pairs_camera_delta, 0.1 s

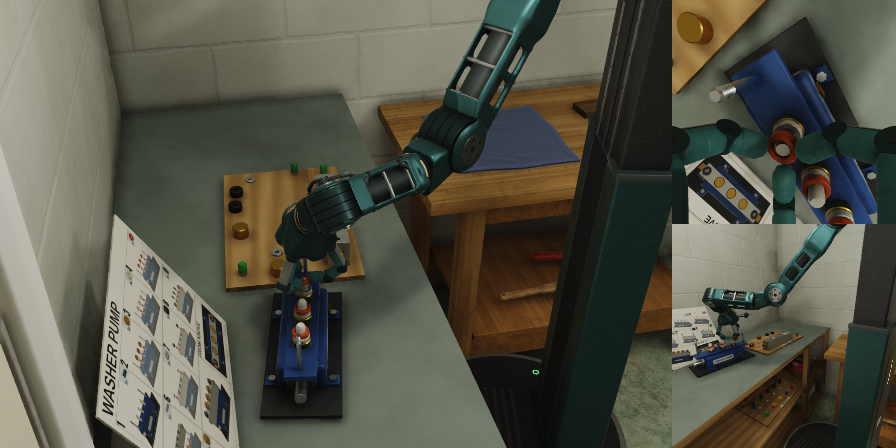R -57 99 1290, -8 73 68, 48 63 -61, 23, tips 0 -23 133, 16 9 130, -16 9 134. Base. Camera 934, -2 -82 -57

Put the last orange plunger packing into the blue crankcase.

position x=+1 y=-5 z=-2 rotation rx=-4.0 ry=+1.6 rz=-2.1 grip=+5 thumb thumb_x=+0 thumb_y=-2 thumb_z=+2 index index_x=+3 index_y=+2 index_z=+4 middle middle_x=-5 middle_y=+3 middle_z=+2 | base forward=+0 left=+0 turn_left=+0.0
